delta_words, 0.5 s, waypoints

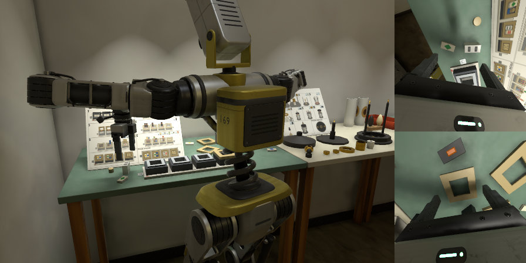R 183 373 1250, 0 100 -1, -97 0 -25, 100. L -284 327 926, 0 100 0, 19 0 98, 100. Base. Camera 429, 0 26 97, 100 2 0

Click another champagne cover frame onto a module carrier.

R right 2 down 43 near 2 tipaway 0 B500500500
